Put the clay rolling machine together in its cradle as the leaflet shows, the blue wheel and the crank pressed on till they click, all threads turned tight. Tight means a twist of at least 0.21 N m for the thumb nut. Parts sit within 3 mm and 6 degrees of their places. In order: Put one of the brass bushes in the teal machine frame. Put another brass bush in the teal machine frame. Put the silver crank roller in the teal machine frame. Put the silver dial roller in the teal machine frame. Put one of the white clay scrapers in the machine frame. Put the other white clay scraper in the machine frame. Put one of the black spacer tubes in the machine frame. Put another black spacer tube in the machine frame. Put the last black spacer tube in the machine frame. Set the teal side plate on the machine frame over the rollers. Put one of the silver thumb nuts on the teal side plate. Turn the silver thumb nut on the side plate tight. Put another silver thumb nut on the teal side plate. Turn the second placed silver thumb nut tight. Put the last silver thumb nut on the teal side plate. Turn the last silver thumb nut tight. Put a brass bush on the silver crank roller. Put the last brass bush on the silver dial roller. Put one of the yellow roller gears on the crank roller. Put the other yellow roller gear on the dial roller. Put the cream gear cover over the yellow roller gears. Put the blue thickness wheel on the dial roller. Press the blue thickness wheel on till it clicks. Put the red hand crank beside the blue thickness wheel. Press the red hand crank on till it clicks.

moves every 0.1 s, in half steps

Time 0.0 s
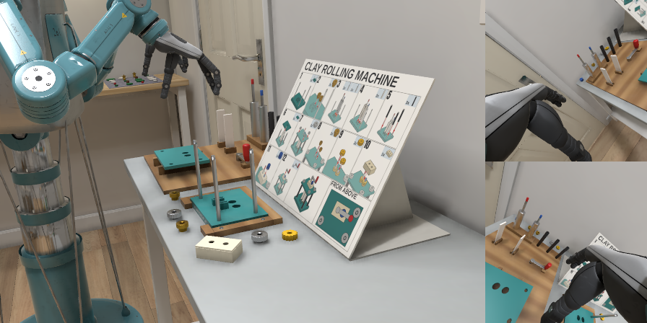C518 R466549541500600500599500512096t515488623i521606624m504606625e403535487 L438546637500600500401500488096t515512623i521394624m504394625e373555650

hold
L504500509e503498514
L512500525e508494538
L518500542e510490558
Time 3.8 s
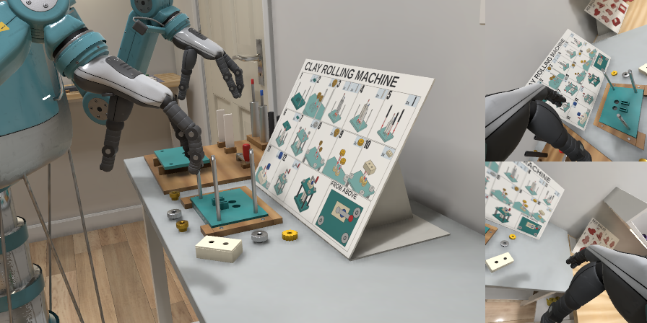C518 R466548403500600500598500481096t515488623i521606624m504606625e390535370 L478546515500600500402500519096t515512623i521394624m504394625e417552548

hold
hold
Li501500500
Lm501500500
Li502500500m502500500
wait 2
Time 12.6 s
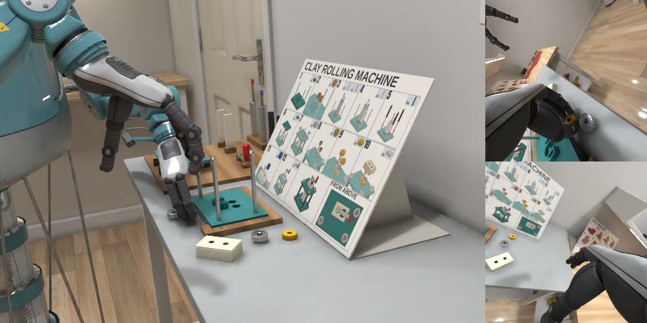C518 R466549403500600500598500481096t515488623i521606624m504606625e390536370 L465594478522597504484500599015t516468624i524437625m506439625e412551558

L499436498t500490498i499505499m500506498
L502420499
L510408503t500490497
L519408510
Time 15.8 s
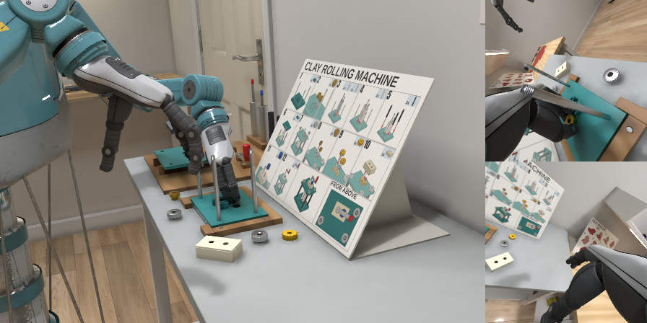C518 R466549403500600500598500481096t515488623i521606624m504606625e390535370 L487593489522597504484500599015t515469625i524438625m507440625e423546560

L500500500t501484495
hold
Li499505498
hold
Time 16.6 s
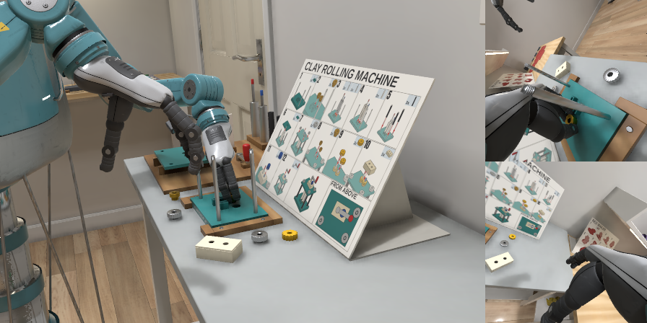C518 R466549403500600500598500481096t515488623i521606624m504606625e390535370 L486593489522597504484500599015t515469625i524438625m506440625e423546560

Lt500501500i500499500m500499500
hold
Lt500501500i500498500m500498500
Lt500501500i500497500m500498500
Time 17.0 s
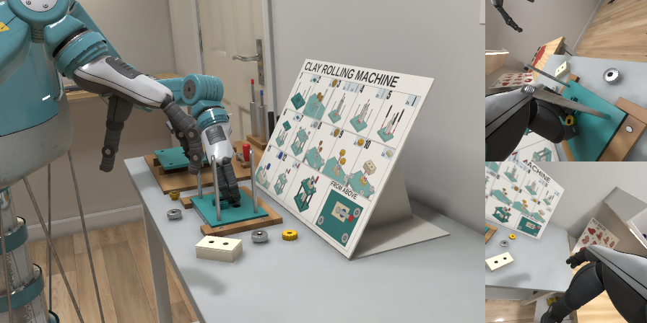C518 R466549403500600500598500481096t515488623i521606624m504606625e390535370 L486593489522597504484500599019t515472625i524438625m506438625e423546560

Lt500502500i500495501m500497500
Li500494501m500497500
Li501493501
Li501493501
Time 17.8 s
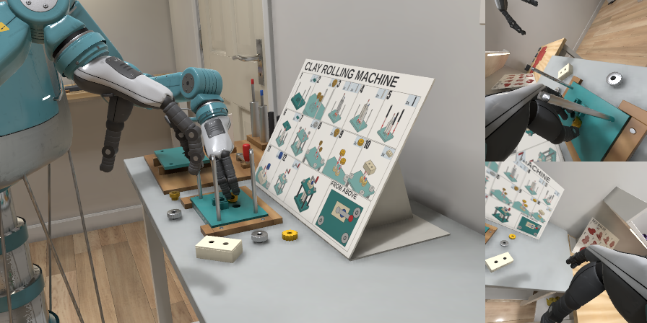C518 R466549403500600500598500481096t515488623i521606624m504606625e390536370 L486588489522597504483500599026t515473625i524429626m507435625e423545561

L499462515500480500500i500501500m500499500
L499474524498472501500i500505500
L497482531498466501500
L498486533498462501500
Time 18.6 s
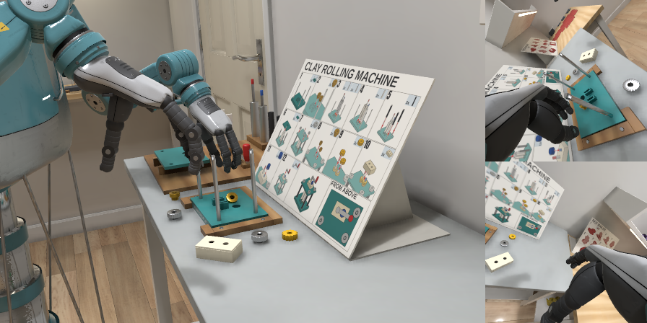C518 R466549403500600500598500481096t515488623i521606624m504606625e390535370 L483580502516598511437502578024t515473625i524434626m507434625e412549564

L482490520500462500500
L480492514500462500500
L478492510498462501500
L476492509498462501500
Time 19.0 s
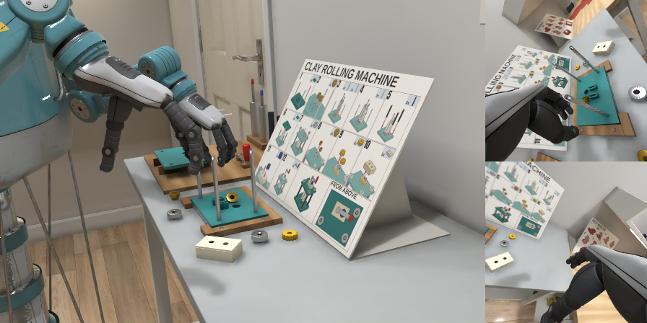C518 R466549403500600500598500481096t515488623i521606624m504606625e390535370 L479578505513598514420502560024t515472625i524434626m507434625e404552560

L471494507499462503500
L468494506499462503500
L465494505500462500500
L465494505500462500500
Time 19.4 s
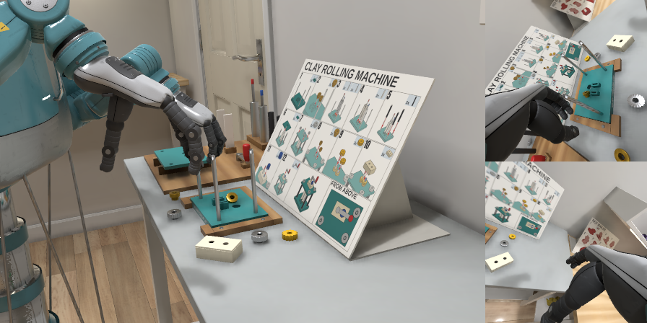C518 R466549403500600500598500481096t515488623i521606624m504606625e390535370 L471577506507599516405502530024t515472625i524434626m507434625e396555553

L466494507499462503500e475506473
L466494507499462503500e493502494
L468494506498462501500e499500498
L470496505498462501500e500500494
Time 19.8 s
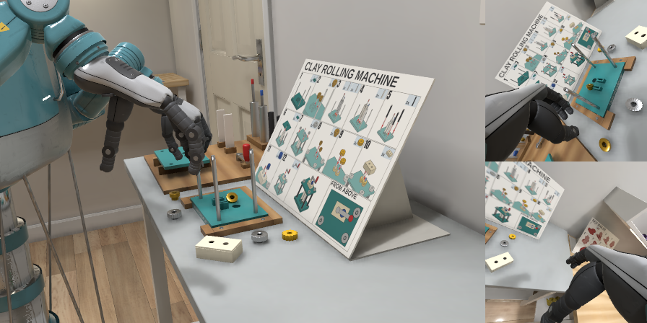C518 R466549403500600500598500481096t515488623i521606624m504606625e390536370 L465575508502599515400502505024t515472625i524434626m507434625e392556550

L472496504499462503500e504500488
L477500502499462503500e500502477
L482504503498462501500
L478518504500470500500
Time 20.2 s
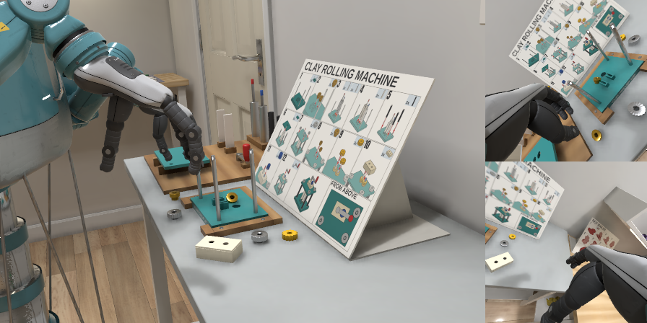C518 R466549403500600500598500481096t515488623i521606624m504606625e390535370 L459576508497599513404501474024t515472625i524434626m507434625e391556545

L470536505501480502500
L472548506501490502500
L486546503500496500500
L496534501
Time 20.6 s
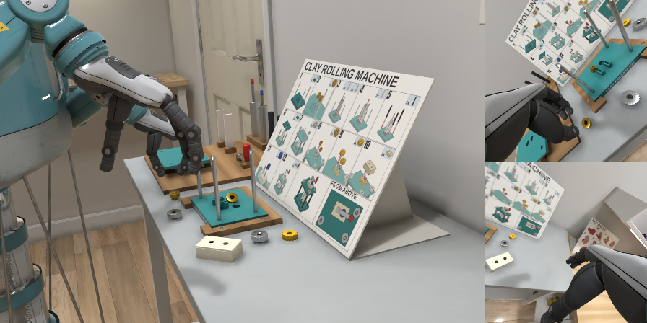C518 R466549403500600500598500481096t515488623i521606624m504606625e390535370 L454585509495599513406500467024t515472625i524434626m507434625e384556545

hold
hold
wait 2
Lt500503500i500498500m500498500
Lt500505500i500495500m500495500
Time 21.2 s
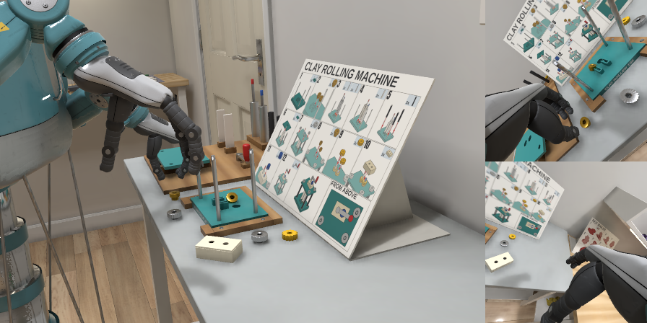C518 R466549403500600500598500481096t515488623i521606624m504606625e390535370 L455586509495599513406500467026t515474625i524433626m507433625e383556546

hold
hold
hold
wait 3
L501504497
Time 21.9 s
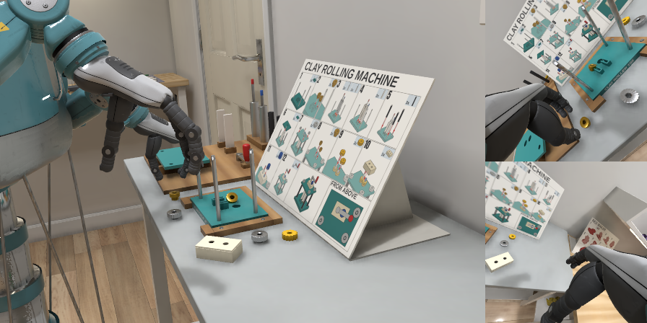C518 R466549403500600500598500481096t515488623i521606624m504606625e390535370 L455586509495599513406500467033t515477625i524429626m507429625e383556546

L502516493
L505528490
L503534490e506502504
L502534493e514500514
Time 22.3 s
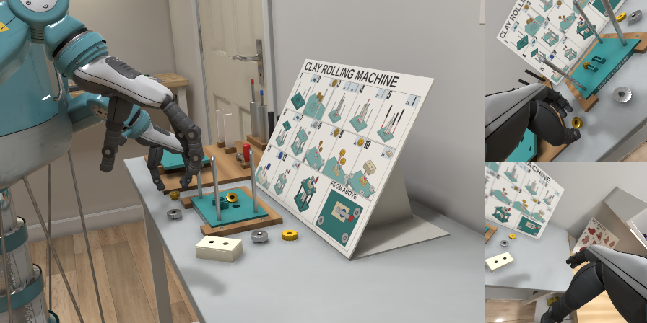C518 R466549403500600500598500481096t515488623i521606624m504606625e390536370 L455592507495599513406500467033t515477625i524429626m507429625e384556546

L501530497e514498518
L501524502e510498515
L499514503e504500511
hold
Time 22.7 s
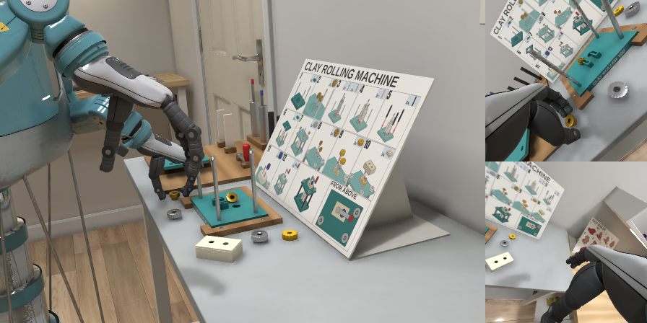C518 R466549403500600500598500481096t515488623i521606624m504606625e390536370 L455596508495599513406500467033t515477625i524429626m507429625e386556549

hold
L500500500
Lt500494500i500504500m500503500
Lt500492500i500506500m500505500
Lt500492500i500506500m500505500
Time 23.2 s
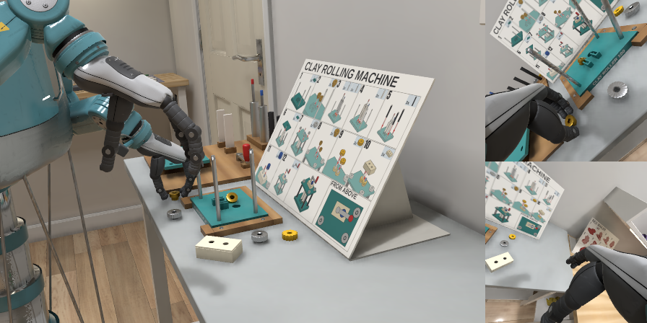C518 R466549403500600500598500481096t515488623i521606624m504606625e390536370 L455596508495599513406500467024t515472625i524433626m507432625e386556549

Lt500494500i500506500m500505500
Lt500494500i500506500m500505500
Lt500499500i500506500m500502500
Lt501495498i499502499
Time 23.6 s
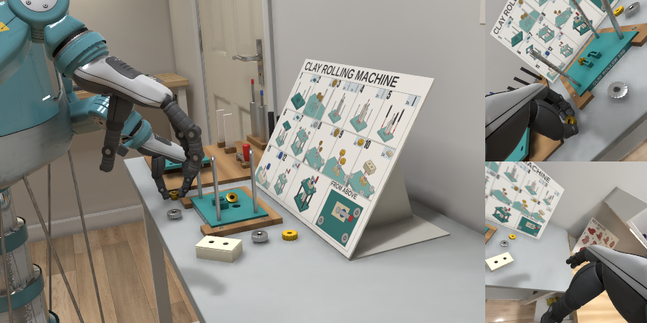C518 R466549403500600500598500481096t515488623i521606624m504606625e390536370 L455596508495599513406500467017t515469625i525438626m507436626e386556549

Lt501489496i499503498m500504498
Lt502483494i498505497m499506497
Lt501489497i499505499m499505498
L499496498i499505499
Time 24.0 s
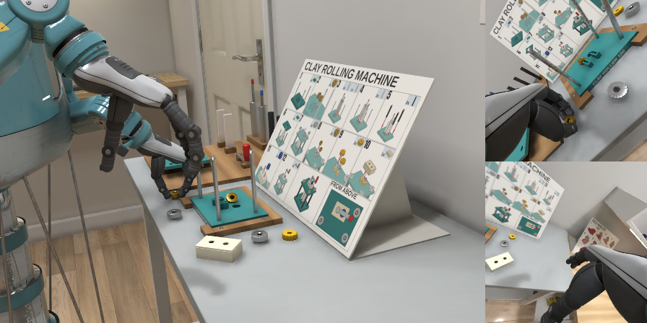C518 R466549403500600500598500481096t515488623i521606624m504606625e390536370 L455596507495599513406500467015t515466624i524437625m506435625e386556549

L497482493
L493468481500504500500i499506498
L481468456500514500500m500506498
L475474430500524500500t501489497
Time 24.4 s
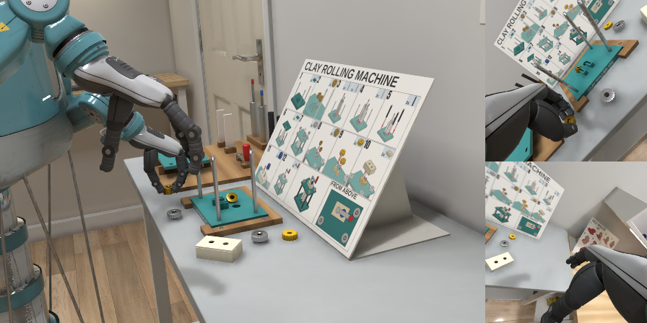C518 R466549403500600500598500481096t515488623i521606624m504606625e390536370 L452591501496599513403500474015t515467624i524438625m506436625e386556546

L483476417500530500500
L501476418500532500500e531504464
L535478440500534500500t500488496
L568482465500534500500t500487496i499506498m500506497
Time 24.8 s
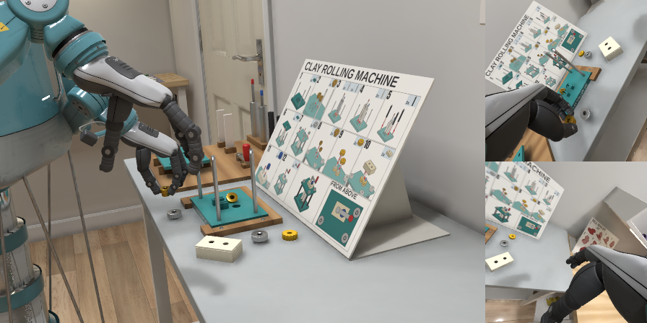C518 R466549403500600500598500481096t515488623i521606624m504606625e390536370 L456586486500599514400500498015t515467624i524438625m506436625e392557539

L590486483498532501500t501486495m500507497e579494506
L599486490498530501500t501486496e604482526
L602486493498530501500e610474529
L599490494500528500500e588474517
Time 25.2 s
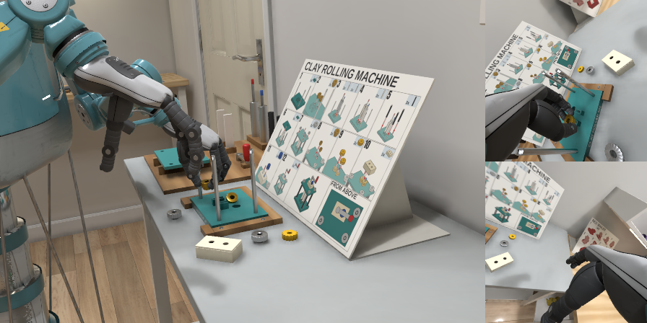C518 R466549403500600500598500481096t515488623i521606624m504606625e390535370 L477583483503599514402500521014t514466624i524438625m506436625e413553542

L582502496500524500500
L561516496497518499500
L533530498
L513532499
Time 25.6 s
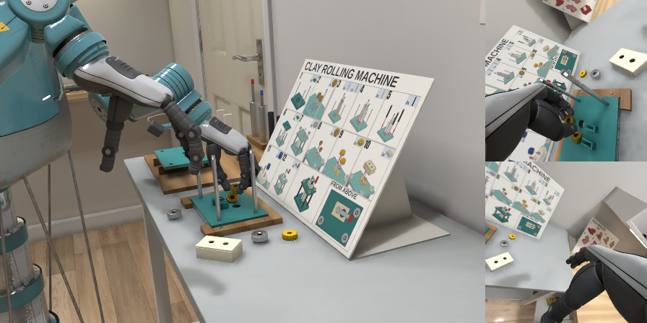C518 R466549403500600500598500481096t515488623i521606624m504606625e390536370 L489587482504599513405500531014t514466624i524438625m506436625e422550543

L500520500500500500500
L497508499
hold
L500500500
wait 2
L500500500
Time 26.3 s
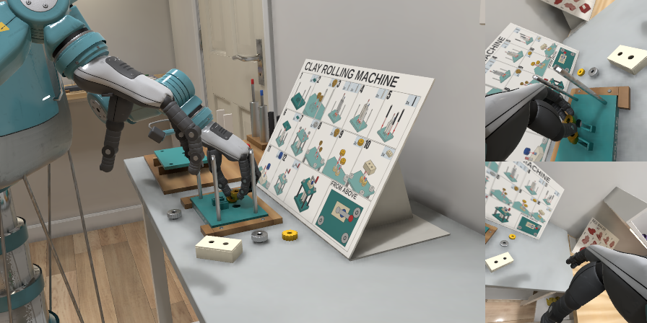C518 R466549403500600500598500481096t515488623i521606624m504606625e390536370 L489589482504599513405500531014t514466624i524438625m506436625e421551543

L499504498
L497510499
L497512499
L497510499
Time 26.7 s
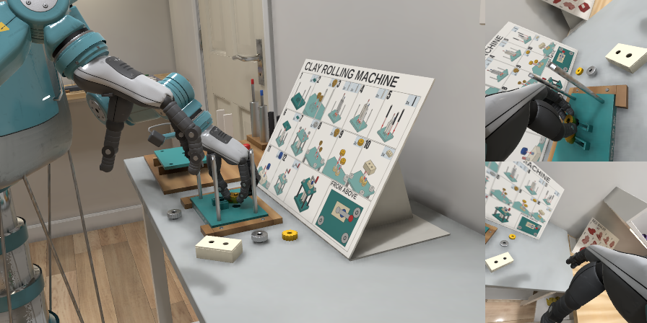C518 R466549403500600500598500481096t515488623i521606624m504606625e390536370 L488591482504599513405500531014t514466624i524438625m506436625e421551543

L499508498
L499508498
L500508500
L500506500t503488496
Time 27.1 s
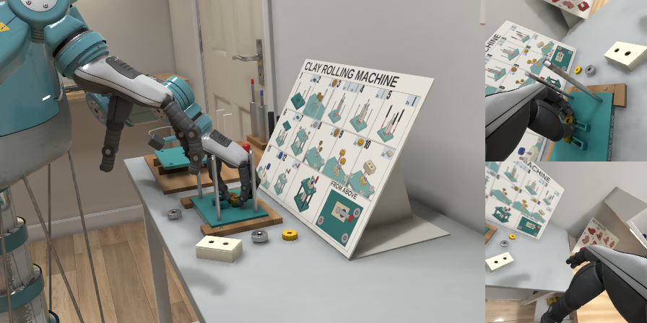C518 R466549403500600500598500481096t515488623i521606624m504606625e390536370 L488592482504599513405500531014t513466624i524438625m506435625e420551543

L499506498t504489497m501507498
L499506498t504491498i499504499m501506498
Lt504489497i499505499
Lt504487496m499507497
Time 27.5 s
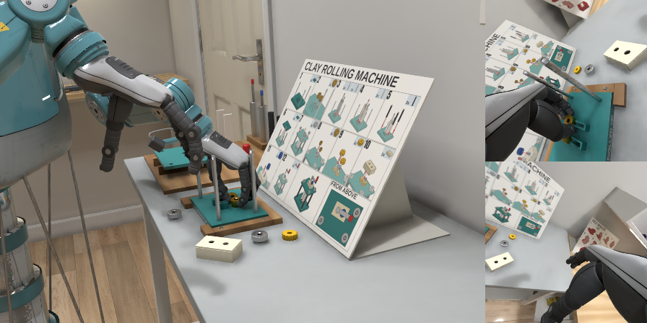C518 R466549403500600500598500481096t515488623i521606624m504606625e390536370 L488593482504599513405500531015t513467624i524438625m507435625e420551543

Lt505486496i498507498m499508497
hold
Lt503492498i499504499m500505499
Lt500499500i500501500m500501500
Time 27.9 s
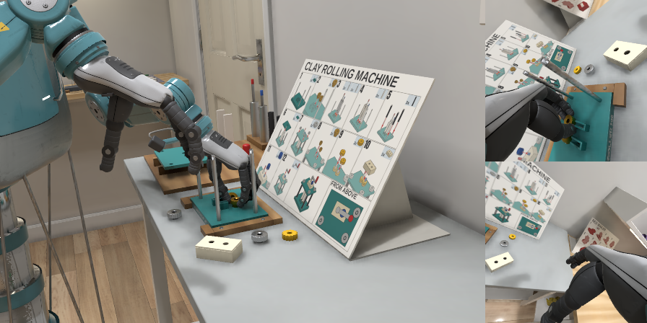C518 R466549403500600500598500481096t515488623i521606624m504606625e390536370 L488593482504599513405500531015t513467624i524438625m506435625e420551543

Lt500501500i501499500m500499500
Lt501502500i500498500m500499500
Lt501502500i500498500m500498500
Lt501502500i500497500
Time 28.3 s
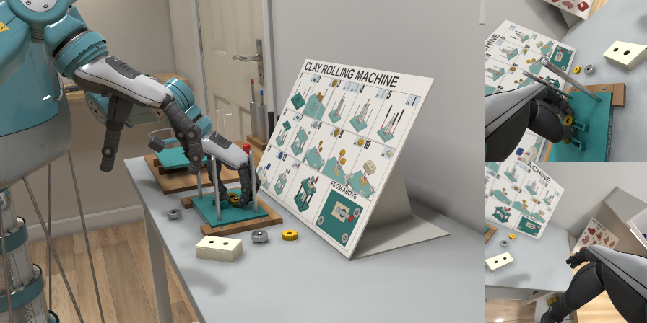C518 R466549403500600500598500481096t515488623i521606624m504606625e390536370 L488593482504599513405500531019t511469624i524437625m506433626e420551542

Lm500498499
Li500497500m500500499
L500492500t502502500m500502500
L500474500m500503500
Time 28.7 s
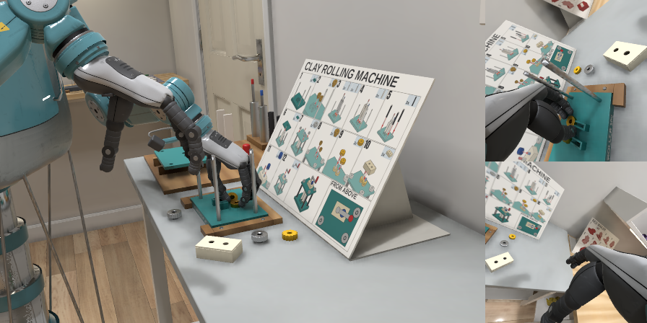C518 R466549403500600500598500481096t515488623i521606624m504606625e390536370 L488592482504599513405500531021t512469624i524434625m506433625e420551542

L500452506
L503436525t501502500i500501500
L506434549500498500500t501501500
L510448576498494501500e505488558
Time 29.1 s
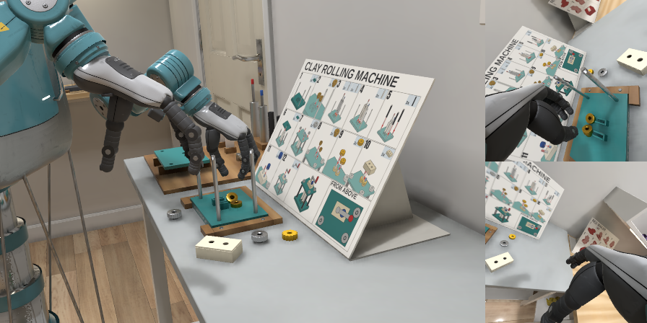C518 R466549403500600500598500481096t515488623i521606624m504606625e390536370 L489580487504599513405500531022t514472624i524434625m506435625e422550546

L511464594496492501500t501500500
L512472603496492501500
L512472603498494501500t501500500
L514472602498494501500
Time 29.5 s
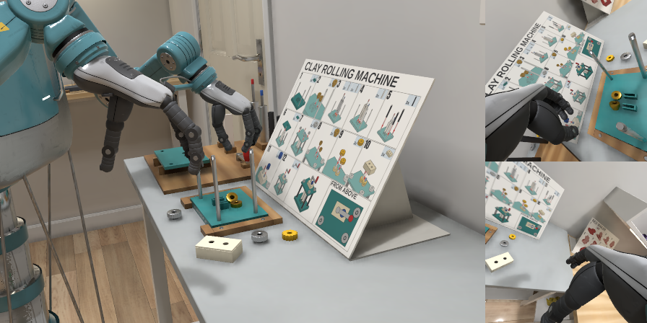C518 R466549403500600500598500481096t515488623i521606624m504606625e390536370 L491572511503599510403500525022t515472624i524435625m506435625e420546562

L514472602496492501500
L511472601496492501500
L511472601498492501500
L512472603498492501500
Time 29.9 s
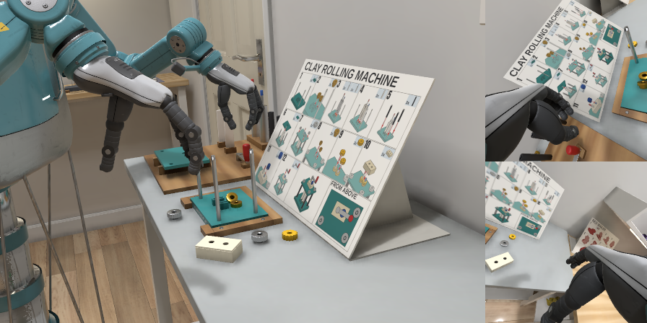C518 R466549403500600500598500481096t515488623i521606624m504606625e390536370 L494567530502600508402500520022t515472624i524435625m506435625e416540577

L512474603498492501500
L512472603497494499500
L512472603498494501500
L511472601498492501500
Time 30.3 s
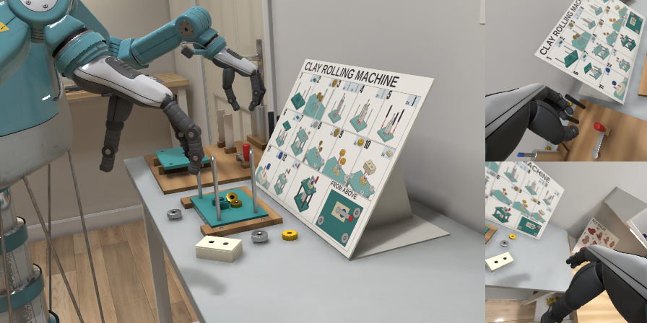C518 R466549403500600500598500481096t515488623i521606624m504606625e390536370 L496560555501600506401500514022t515472624i524435625m506435625e411531590

L513472600496492501500
L514472602496492501500
L512472603498492501500
L510472603498492501500
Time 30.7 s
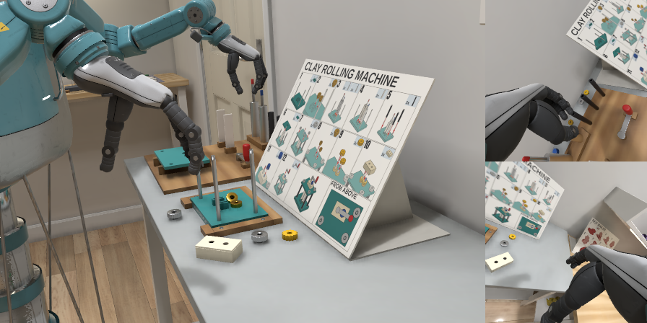C518 R466549403500600500598500481096t515488623i521606624m504606625e390536370 L499554577500600503400500509022t515472624i524435625m506435625e407523597

L511472601497494499500
L511472601497494499500
L512474598498492501500
L511476590498492501500
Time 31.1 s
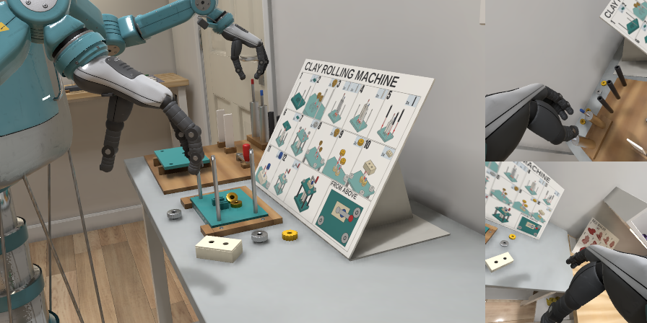C518 R466549403500600500598500481096t515488623i521606624m504606625e390536370 L502548599500600500400500504022t515472624i524435625m506435625e407517601

L509484574498494501500
L504502550
L502512527
L502510510
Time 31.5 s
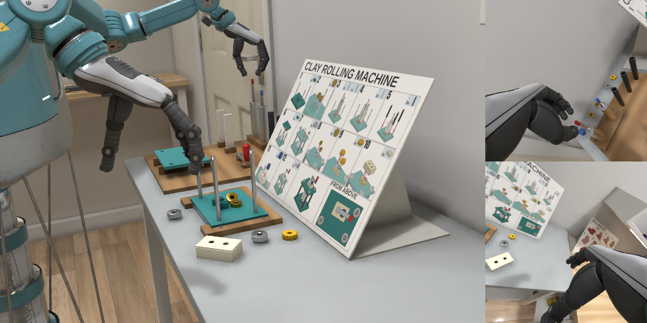C518 R466549403500600500598500481096t515488623i521606624m504606625e390536370 L502548608500600500400500502022t515472624i524435625m506435625e409515602

hold
hold
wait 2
Lt500505500i500495500m500495500
Lt500510500i500490500m500490500
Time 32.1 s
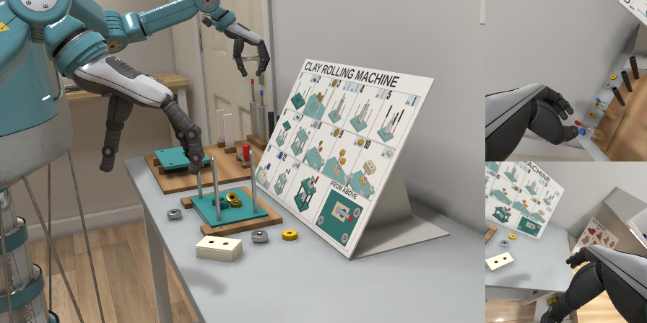C518 R466549403500600500598500481096t515488623i521606624m504606625e390536370 L503548608500600500400500502024t515473624i524434625m506434625e409515602

hold
hold
hold
hold
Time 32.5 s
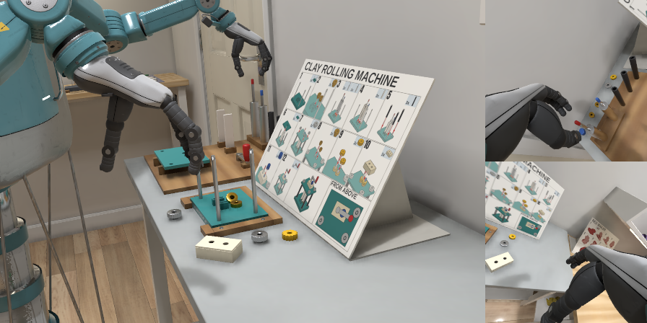C518 R466549403500600500598500481096t515488623i521606624m504606625e390536370 L503548608500600500400500502041t515481624i524425625m506425625e409515602

L499508498
L501524497500498500500
L502542495
L501554497
